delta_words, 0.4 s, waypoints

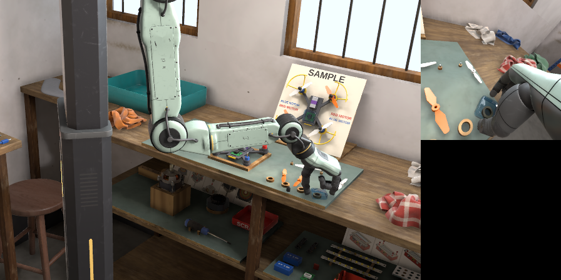R 384 803 1523, 3 99 15, 100 -4 1, 37, tips 19 17 149, 20 94 150, 8 52 89, -14 48 80. Base. Camera 838, 2 40 92, 100 -6 0

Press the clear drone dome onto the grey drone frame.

R right 0 close 11t501507500i500489500m500500500r500500499 B500500500
